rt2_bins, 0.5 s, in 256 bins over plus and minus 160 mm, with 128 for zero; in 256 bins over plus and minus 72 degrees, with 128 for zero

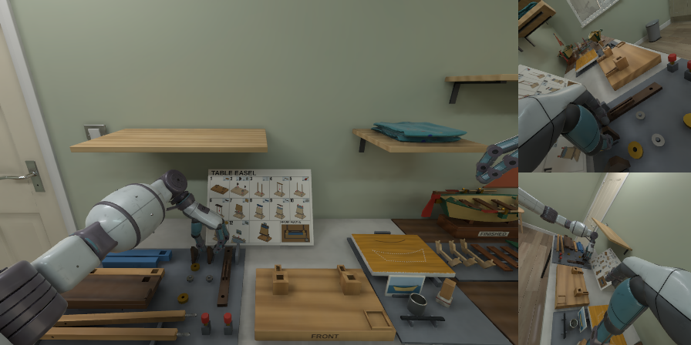R 649 -509 1206, 12 17 -98, 57 80 21, 119, tips 21 -14 152, 30 130 154, 6 130 155. L 920 168 868, 0 0 -100, -2 100 0, 22, tips 21 -37 153, 29 -79 154, 6 -79 154. Base. Head 0 20. Camera 242 1 1389, 94 0 -34, 0 -100 0

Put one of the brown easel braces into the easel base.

0 128 128 128 128 128 128 0 128 128 128 128 128 128 128 128 128 128 128 116 128 128 128 208 128 128 128 128 128 128 128 128 128 128 128 128 128 128
